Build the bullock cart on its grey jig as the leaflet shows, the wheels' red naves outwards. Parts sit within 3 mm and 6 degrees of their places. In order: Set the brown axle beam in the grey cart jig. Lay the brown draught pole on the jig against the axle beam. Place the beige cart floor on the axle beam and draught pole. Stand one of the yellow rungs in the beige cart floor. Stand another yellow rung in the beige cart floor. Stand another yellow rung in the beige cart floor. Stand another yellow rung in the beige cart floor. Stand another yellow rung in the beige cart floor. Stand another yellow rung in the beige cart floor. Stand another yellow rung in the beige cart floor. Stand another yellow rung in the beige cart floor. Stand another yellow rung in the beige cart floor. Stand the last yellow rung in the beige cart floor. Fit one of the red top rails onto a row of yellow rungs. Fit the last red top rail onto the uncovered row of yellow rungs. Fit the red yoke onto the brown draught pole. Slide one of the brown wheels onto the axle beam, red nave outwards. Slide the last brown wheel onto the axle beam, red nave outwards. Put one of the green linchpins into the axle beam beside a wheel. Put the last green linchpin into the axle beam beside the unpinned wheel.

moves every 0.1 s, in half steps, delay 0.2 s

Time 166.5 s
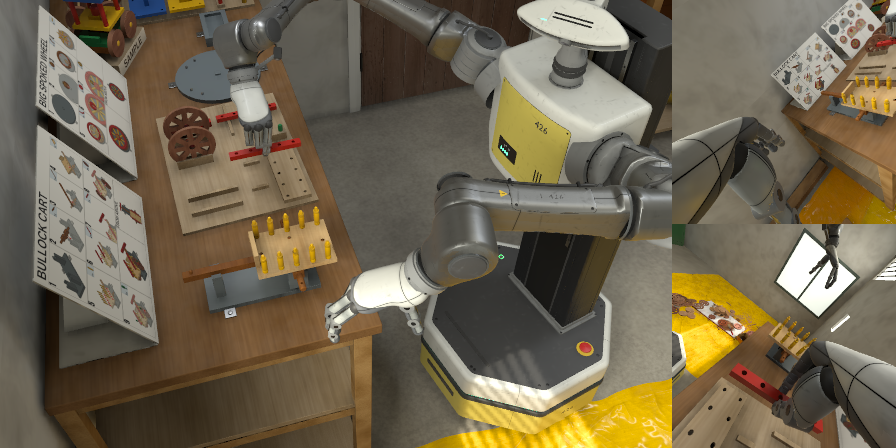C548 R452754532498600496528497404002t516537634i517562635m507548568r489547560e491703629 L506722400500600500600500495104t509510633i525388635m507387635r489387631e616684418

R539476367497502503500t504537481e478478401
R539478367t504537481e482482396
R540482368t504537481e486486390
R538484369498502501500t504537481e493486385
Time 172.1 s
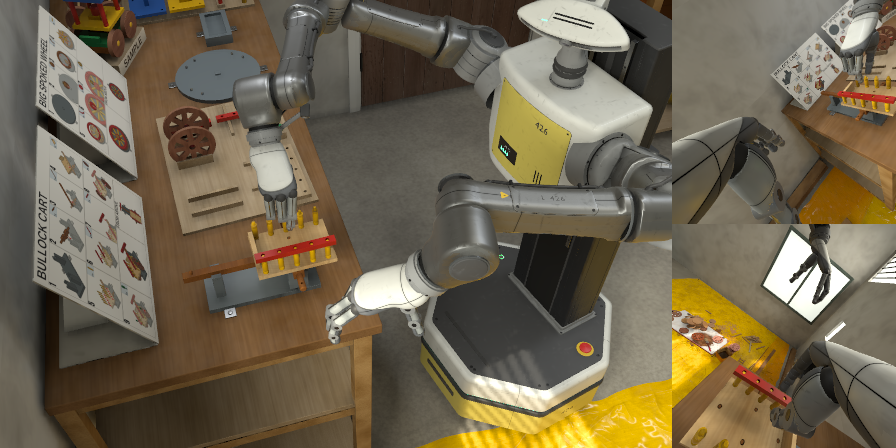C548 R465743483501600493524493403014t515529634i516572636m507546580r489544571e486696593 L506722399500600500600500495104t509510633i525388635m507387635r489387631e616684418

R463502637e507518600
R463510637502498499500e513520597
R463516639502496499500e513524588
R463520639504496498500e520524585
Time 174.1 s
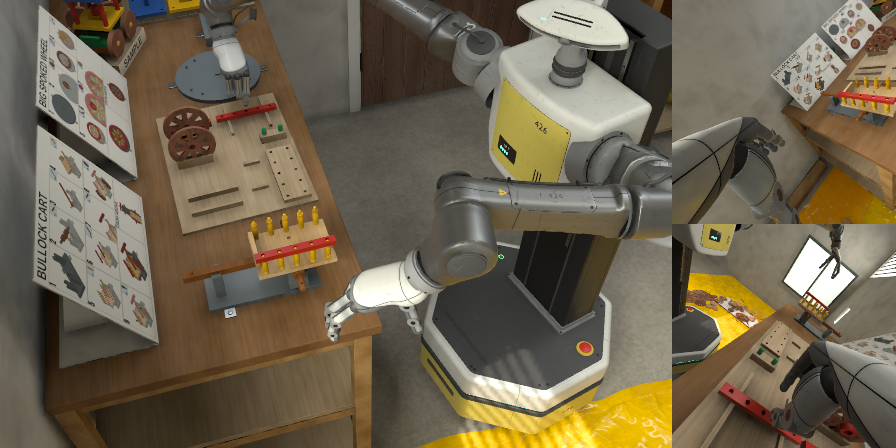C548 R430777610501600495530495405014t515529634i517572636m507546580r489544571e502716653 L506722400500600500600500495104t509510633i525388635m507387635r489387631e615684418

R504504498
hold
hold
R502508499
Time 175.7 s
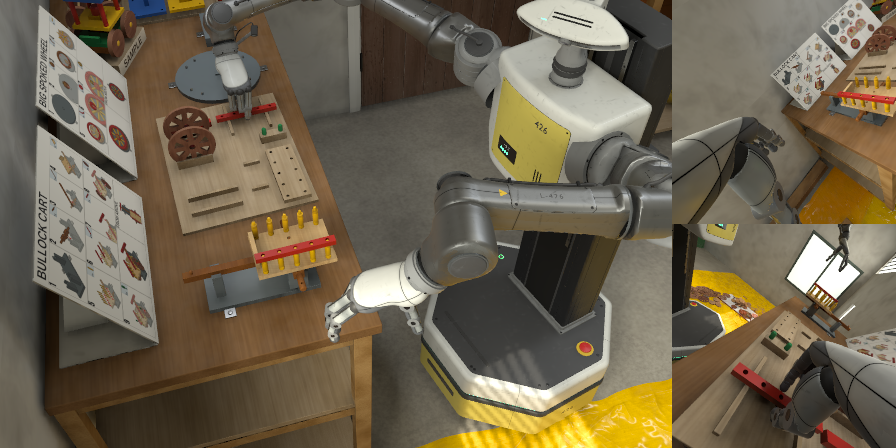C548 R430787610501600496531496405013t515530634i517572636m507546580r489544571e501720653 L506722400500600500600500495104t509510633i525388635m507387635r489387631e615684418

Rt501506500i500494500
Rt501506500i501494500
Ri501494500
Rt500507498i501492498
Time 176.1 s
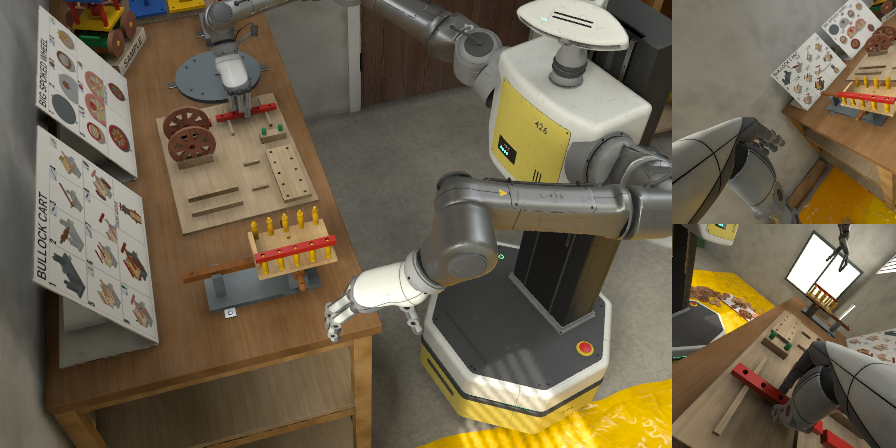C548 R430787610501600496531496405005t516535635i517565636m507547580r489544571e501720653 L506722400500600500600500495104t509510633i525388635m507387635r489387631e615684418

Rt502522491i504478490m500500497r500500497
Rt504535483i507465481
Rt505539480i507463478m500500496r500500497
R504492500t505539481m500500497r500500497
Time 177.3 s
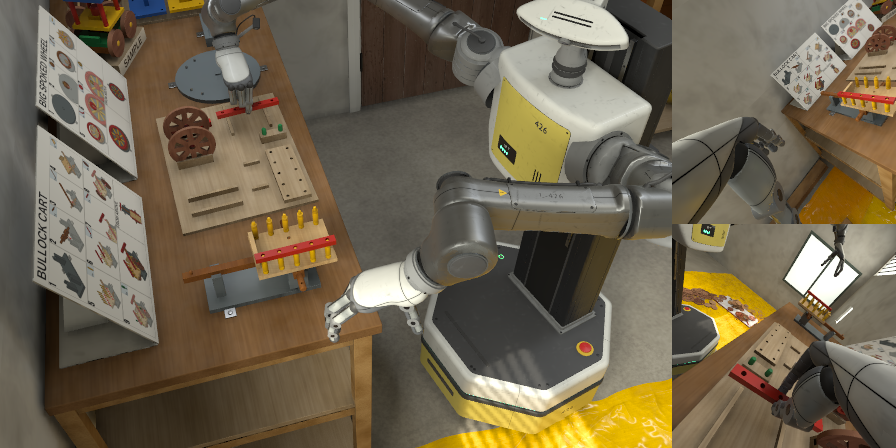C548 R435771593500600497530497405001t516537634i518562635m507547571r489545562e502713653 L506722400500600500600500495104t509510633i525388635m507387635r489387631e615684418

R539454371498502501500t505538481m500501498e480480465
R542456368497502503500t505538481m500501499e475482459
R542458368t505538481m500501499e472484451
R542460368496502502500t505538481e470480443
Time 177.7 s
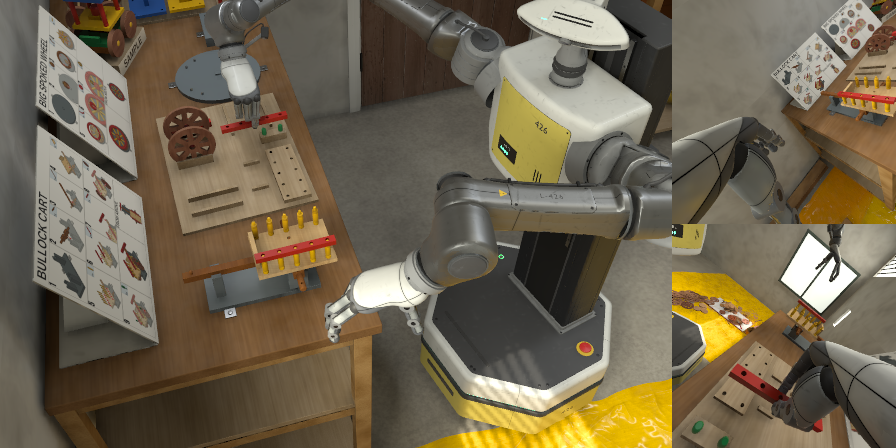C548 R442762565499600497528497404002t516537634i518562635m507548568r489546561e499709646 L506722400500600500600500495104t509510633i525388635m507387635r489387631e615684418

R542464368t505538481
R541466366497502503500t505538481
R539468367t505538481e469480420
R541470366497502503500t505538481e471476410
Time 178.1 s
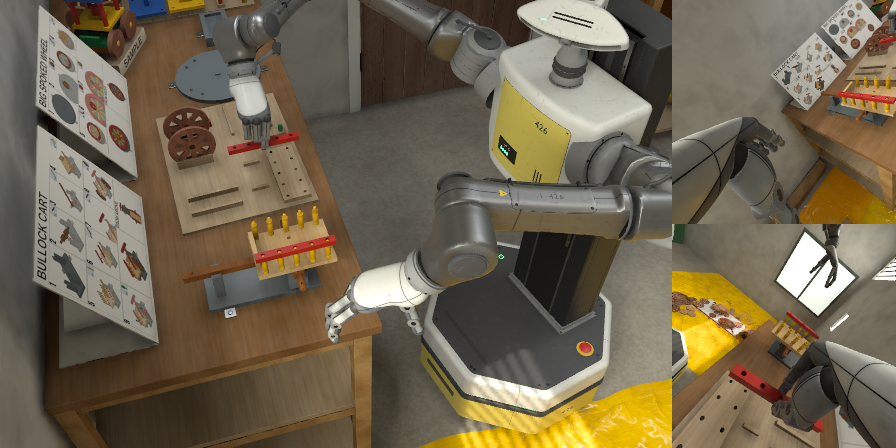C548 R451754537497600496527497404002t516537634i518562635m507549568r489546561e493704633 L506722400500600500600500495104t509510633i525388635m507387635r489387631e615684418

R541472366t505538481e473478405
R540478368498502501500t505538481e478482401
R538484374t505538481e483482398
R532494394496502502500t505538481
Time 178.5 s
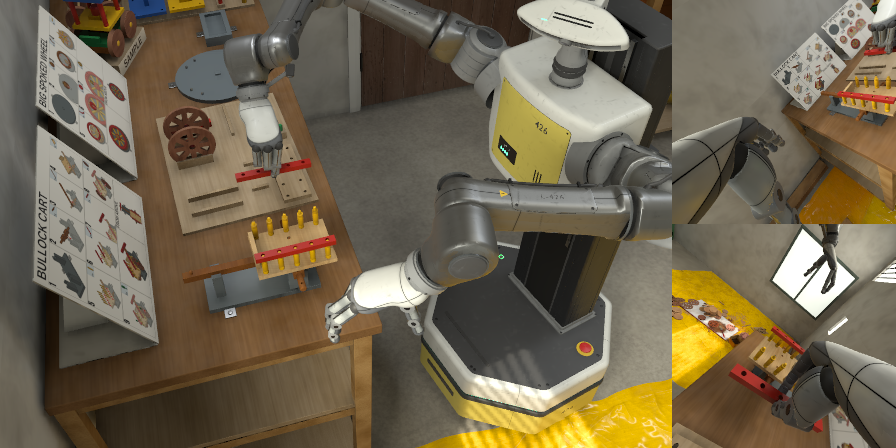C548 R459749509497600496526497404002t516537634i518562635m507549568r489546561e487699614 L506722400500600500600500495104t509510633i525388635m507387635r489387631e616683418

R523504424t505538481
R513514459t505538481
R504522485t505538481
R502522499t506538481
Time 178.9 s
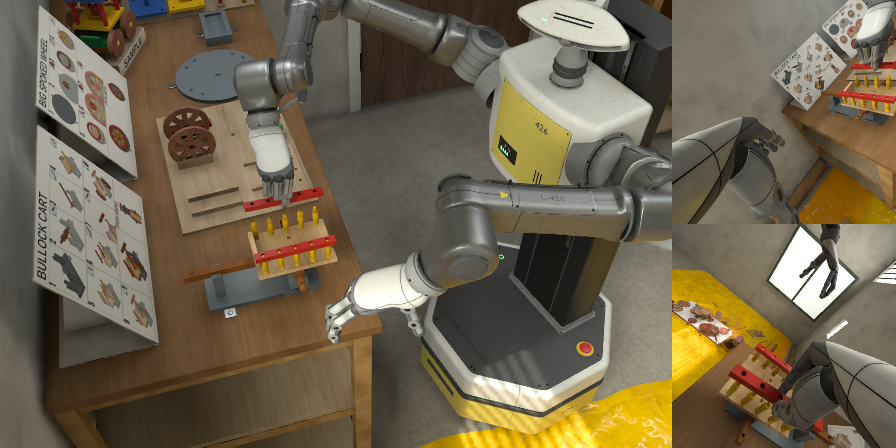C548 R464749491496600495525496403002t516537634i518562635m507549568r489546561e485698600 L506722399500600500600500495104t509510633i525388635m507387635r489387631e616684418

R502516504t506538481
R501508502t506538481
Rt506538481
R501500502t506538481
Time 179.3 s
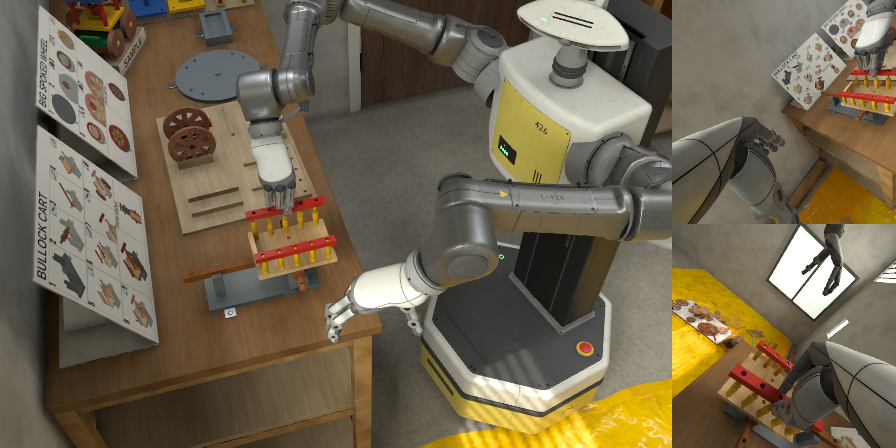C548 R464753491496600495525496403002t516537634i518562635m507549568r489546561e485699600 L506722400500600500600500495104t509510633i525388635m507387635r489387631e616684418

R502498504501500502500t506538481
R502498504t506538481
Rt506538481
R499498503t506538481
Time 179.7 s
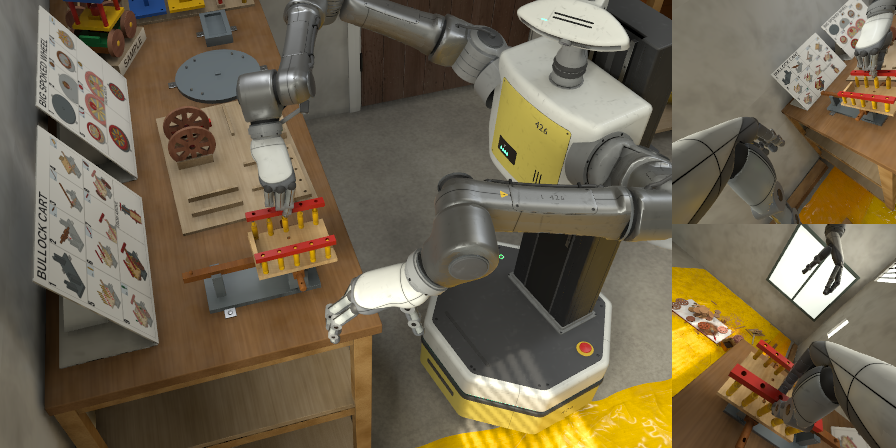C548 R464753491495600495526496403002t516537634i518562635m507549568r489546561e485699600 L506722400500600500600500495104t509510633i525388635m507387635r489387631e616684418

R497498503498502501500t506538481
R497500503t506538481
R499502503t506538481
R501504502t506538481
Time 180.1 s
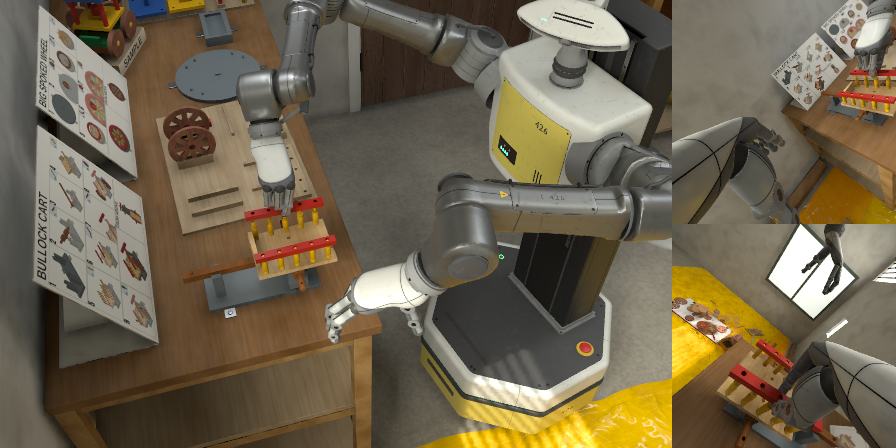C548 R463753491495600494525496403002t516537634i518562635m507549568r489546561e485699601 L506722400500600500600500495104t509510633i525388635m507387635r489387631e616684418

R501506502t506538481
R501508502t506538481
R503506501t506538481
R503506501499500498500t506538481
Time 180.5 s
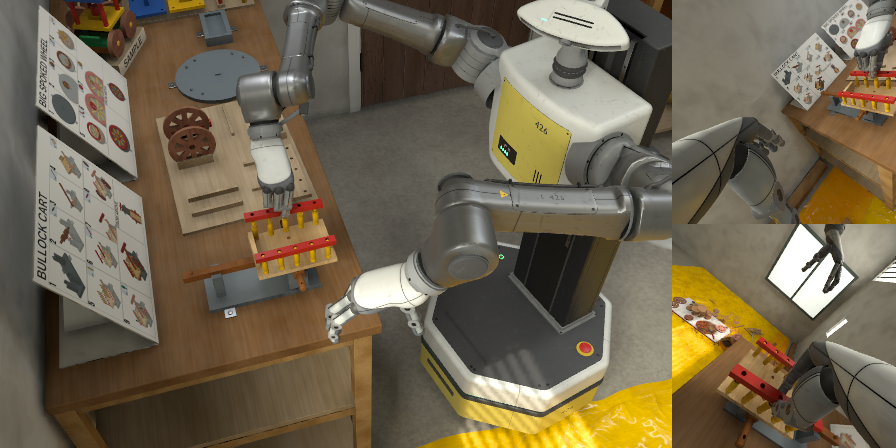C548 R463755491495600494525496403002t516537634i518562635m507549568r489546561e484700601 L506722400500600500600500495104t509510633i525388635m507387635r489387631e616684418

R501506502500500496500t506538481
R499508503502500495500t506538481
R499508503501500493500t506538481
R501506502501500493500t506538480
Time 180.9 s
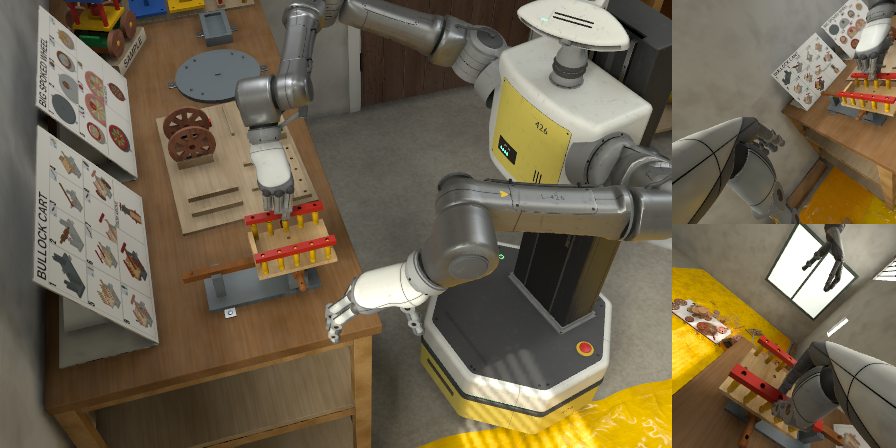C548 R463757491497600495525496403002t516537634i518562635m507549568r489546561e484702600 L506722400500600500600500495104t509510633i525388635m507387635r489387631e616684418

R501504502t506538480
Rt506538481
Rt506538481
Rt506538481
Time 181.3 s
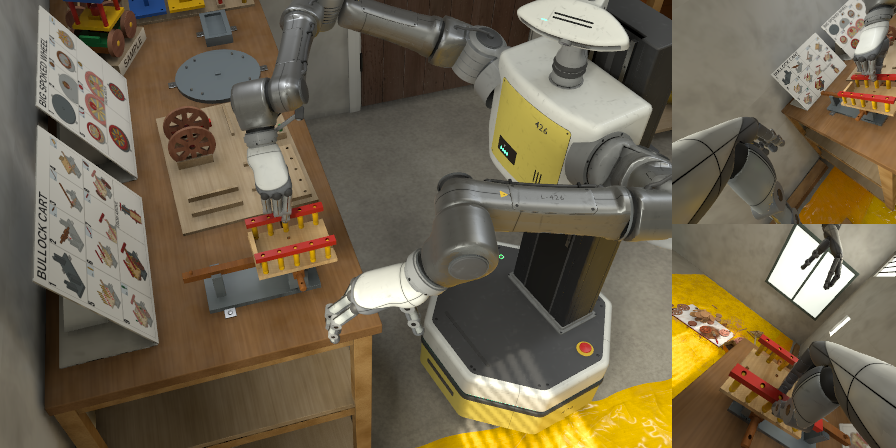C548 R463758491501600495525495403002t516537634i518562635m507549568r489546561e483703599 L506722400500600500600500495104t509510633i525388635m507387635r489387631e616684418

Rt506538481
Rt504529488i505471486
Rt501510497i501490497
Rt500499500i500501500
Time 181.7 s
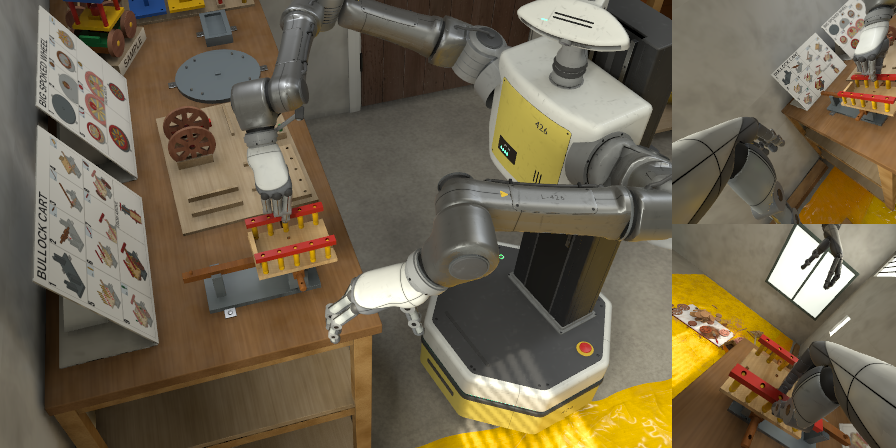C548 R463758491500600495525495403002t516537634i518562635m507549568r489546561e483703599 L506722400500600500600500495104t509510633i525388635m507387635r489387631e616684418

hold
hold
Rt500500499i500500499
Rt500498500i500502500
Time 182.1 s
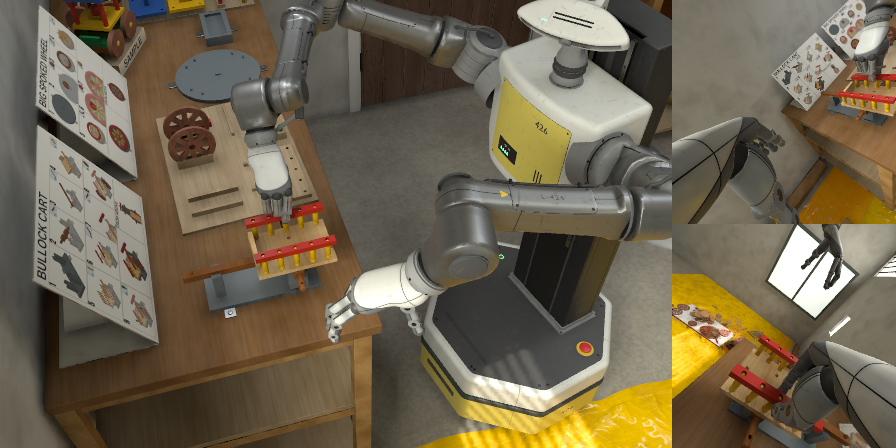C548 R463758491500600495525496403006t516535634i518565636m507549568r489546561e483703599 L506722400500600500600500495104t509510633i525388635m507387635r489387631e616684418

Rt499494500i499507500m500499503r500499503
Rt499493500i499508500m500499504r500499506
Rt499496500i499505500m500499508r500499506
R501496502t500499500m500499504r500499506
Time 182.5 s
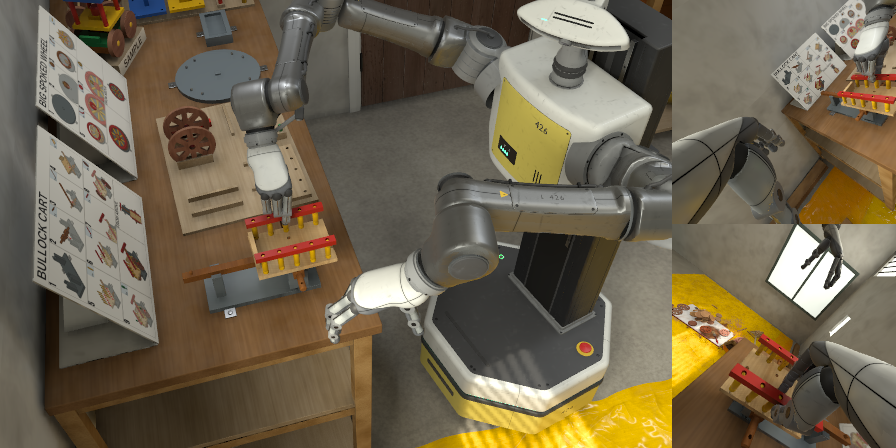C548 R463758491500600496525496403013t515530634i517570636m507548570r489545563e483703599 L506722400500600500600500495104t509510633i525388635m507387635r489387631e616684418

R501484502m500500502r500499505e503492492
R502472504500502500500i500499500m500500502r500499504
R498456514500508500500
R489446529500516500500
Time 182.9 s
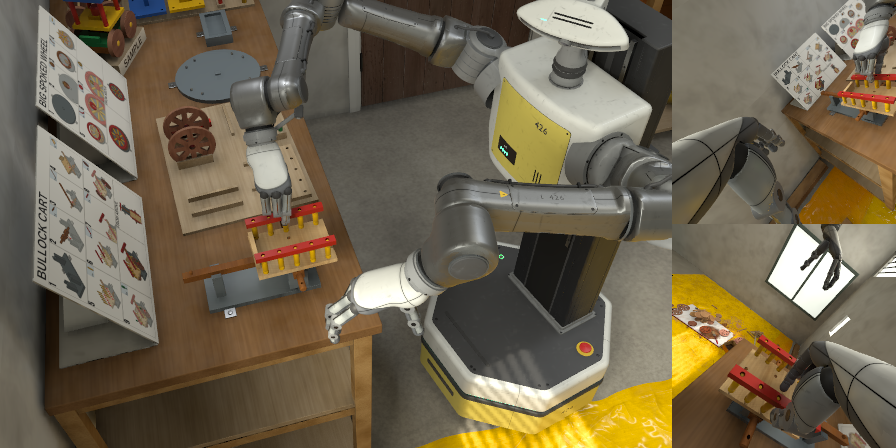C548 R463755491501600496524496403015t515529634i517572636m507547575r489544570e484701599 L506722400500600500600500495104t509510633i525388635m507387635r489387631e616684418

R474444555501530497500m500500502
R463448575500540496500m500500502e525466561
R459458584499546494500m499500502e528468568
R459468586499550494500m499500502e530474568
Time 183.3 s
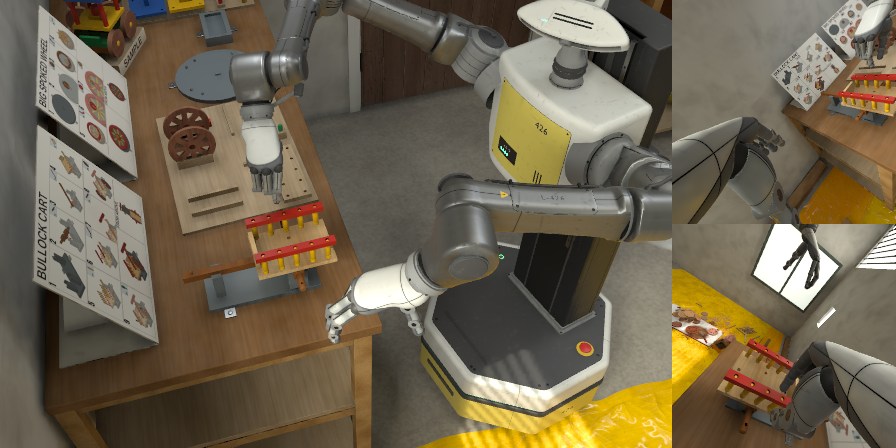C548 R457744501501600496504495400014t515529634i517572636m507547577r489544571e488695609 L506722400500600500600500495104t509510633i525388635m507387635r489387631e616684418

R460478583500552496500m500500502e530480563
R461482581500554496500m500500502e530484559
R462486578498556496500e530486552
R463488575498556495500e527490547
